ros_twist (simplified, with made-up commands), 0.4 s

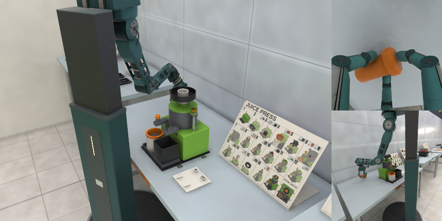R 509 -6 67, -1 0 -100, -42 91 0, 42, tips 0 -30 152, 24 14 151, -27 15 152. Base. Camera -806 -859 860, 71 52 -46, 58 -81 -2

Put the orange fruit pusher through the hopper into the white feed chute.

twist: {linear: {x: 0.003, y: 0.007, z: 0.004}, angular: {x: 0.02, y: -0.17, z: -0.32}}
gripper: {position: 0.027}
thumb: {thumb_x: 0.000, thumb_y: 0.000, thumb_z: 0.000}
index: {index_x: 0.001, index_y: 0.002, index_z: 0.003}
middle: {middle_x: 0.000, middle_y: -0.002, middle_z: 0.000}
cmd_vel: {linear: {x: 0.000, y: 0.000}, angular: {z: 0.000}}
